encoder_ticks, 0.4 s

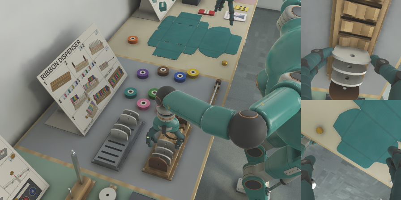R joints 127 114 -85 120 111 -96 89, 379 -401 983, 0 0 -100, 57 -82 -1, 126, tips 0 -75 146, 12 74 147, -12 74 147. L joints 120 96 -103 111 101 -72 42, 462 371 844, -1 0 -100, -100 -9 1, 72, tips 0 43 145, 12 -38 147, -12 -54 147. Torso joints 382. Base. Camera 284 1079 1750, 23 -69 -68, -95 -31 -1
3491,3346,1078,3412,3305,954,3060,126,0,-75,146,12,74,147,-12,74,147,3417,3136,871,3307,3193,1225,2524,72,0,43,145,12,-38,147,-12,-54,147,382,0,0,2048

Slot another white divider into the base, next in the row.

3491,3346,1078,3412,3305,953,3060,126,0,-75,146,12,74,147,-12,74,147,3405,3146,868,3327,3171,1252,2536,57,0,30,143,12,-19,144,-12,-55,147,382,0,0,2048
